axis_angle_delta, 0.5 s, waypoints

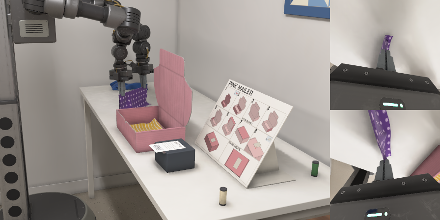R 439 -38 887, 4 -4 -100, 69 -72 5, 2. L 581 98 886, 4 -3 -100, 69 -72 5, 2. Base. Camera 87 -2035 1412, 27 92 -29, 96 -28 1

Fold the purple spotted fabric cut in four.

right position: -2.1 2.2 -2.9; rotation: -0.71 -0.71 0.00 4.4; gripper: 0.3
left position: -2.1 2.2 -2.9; rotation: -0.74 -0.67 0.01 4.7; gripper: 0.3
base: 0.0 0.0 0.0
